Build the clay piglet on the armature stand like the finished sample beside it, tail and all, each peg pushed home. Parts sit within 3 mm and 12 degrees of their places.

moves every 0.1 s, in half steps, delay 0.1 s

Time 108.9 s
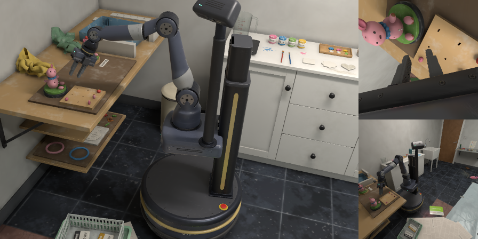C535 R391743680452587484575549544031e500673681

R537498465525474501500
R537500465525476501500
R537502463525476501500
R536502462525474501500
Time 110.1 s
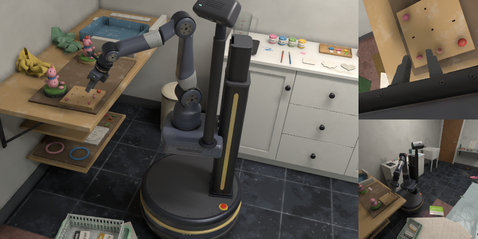C535 R412748657452587510531506595031e516669675

R498540495504494500500
R496526500
hold
hold
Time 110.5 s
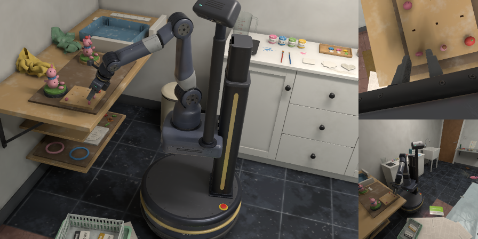C535 R412755654452587513524499597031e513670673

hold
R497512503499502502500
R490526503499504502496
R490530503
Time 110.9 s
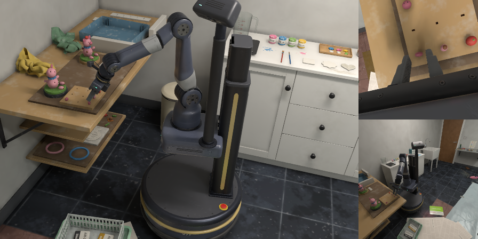C535 R411758654451586513526500597029e511670672

R492528504
R495520502500500500497
R497516503
hold
